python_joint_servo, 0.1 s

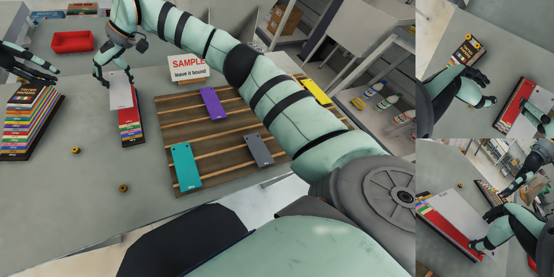R joints 94 27 -54 56 -105 88 114, 610 26 100, -4 0 -100, 9 100 0, 53, tips 15 3 104, 18 69 105, 3 70 105. L joints 130 51 -128 69 -57 77 -111, 622 161 148, -18 -70 -69, -33 -62 72, 30, tips 13 -18 104, 20 -60 106, 5 -61 105. Torso joints 177. Base. Head -26 49. Camera 172 -33 427, 42 -29 -86, -42 -90 9
right.servo_j([1.635, 0.480, -0.948, 0.981, -1.831, 1.534, 1.989])
right.gripper.move(0.053)
right.move_thumb(0.015, 0.003, 0.104)
right.move_index(0.018, 0.069, 0.105)
right.move_middle(0.003, 0.070, 0.105)
left.servo_j([2.270, 0.892, -2.231, 1.211, -1.003, 1.345, -1.945])
left.gripper.move(0.030)
left.move_thumb(0.013, -0.018, 0.104)
left.move_index(0.020, -0.060, 0.106)
left.move_middle(0.005, -0.061, 0.105)
torso.move(0.177)
base.move(0.000, 0.000, 0.000)
head.move(-0.449, 0.852)

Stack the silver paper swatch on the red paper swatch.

right.servo_j([1.646, 0.450, -0.950, 0.921, -1.830, 1.520, 1.963])
right.gripper.move(0.038)
right.move_thumb(0.015, 0.016, 0.104)
right.move_index(0.018, 0.060, 0.105)
right.move_middle(0.003, 0.065, 0.105)
left.move_thumb(0.013, -0.017, 0.105)
left.move_index(0.020, -0.061, 0.106)
